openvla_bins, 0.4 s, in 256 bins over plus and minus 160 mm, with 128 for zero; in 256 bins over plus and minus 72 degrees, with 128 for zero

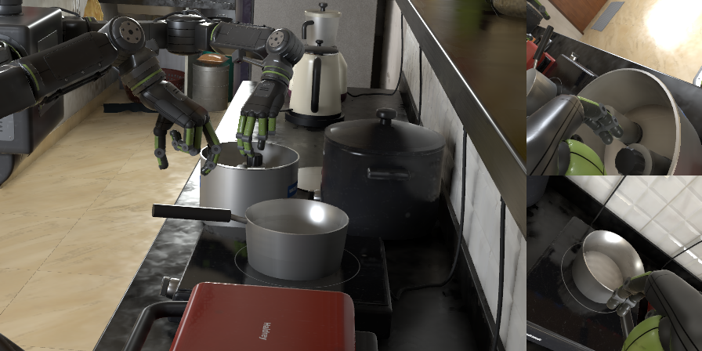R -128 -20 1432, -4 95 30, 98 9 -17, 56, tips 15 11 124, 24 83 126, 7 82 126, -10 40 66, -22 39 60. L -18 -59 1822, -2 95 30, 44 -26 86, 43, tips 15 -18 125, 24 -76 125, 7 -76 126, -10 -41 64, -22 -39 58. Base. Camera 635, 4 -95 -30

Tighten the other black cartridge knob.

128 128 128 128 128 128 150 128 128 128 128 128 128 128 128 128 128 128 128 128 128 128 126 129 104 129 74 111 114 128 128 128 128 128 128 128 128 128 128 129 129 128 128 128 128 128 128
